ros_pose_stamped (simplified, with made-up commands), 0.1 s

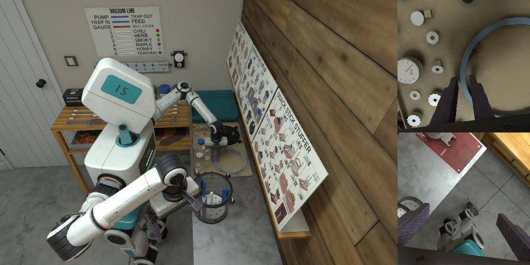R 359 -338 1294, 0 0 -100, -72 -70 0, 128. L 423 332 881, 0 0 -100, 98 19 0, 22. Base. Camera 481 -702 1997, -11 75 -66, 99 15 -1
right_pose: {position: {x: 0.3591, y: -0.3376, z: 1.2944}, orientation: {x: 0.921, y: -0.390, z: 0.000, w: 0.001}}
right_gripper: {position: 0.1280}
left_pose: {position: {x: 0.4227, y: 0.3319, z: 0.8807}, orientation: {x: -0.635, y: -0.773, z: -0.001, w: 0.001}}
left_gripper: {position: 0.0217}
base: {forward: 0.0000, left: 0.0000, turn_left: 0.000}

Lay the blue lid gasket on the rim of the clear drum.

right_pose: {position: {x: 0.3591, y: -0.3377, z: 1.2945}, orientation: {x: 0.921, y: -0.390, z: 0.000, w: 0.001}}
left_pose: {position: {x: 0.4220, y: 0.3311, z: 0.8749}, orientation: {x: -0.635, y: -0.773, z: -0.002, w: 0.000}}
base: {forward: 0.0001, left: 0.0000, turn_left: 0.000}
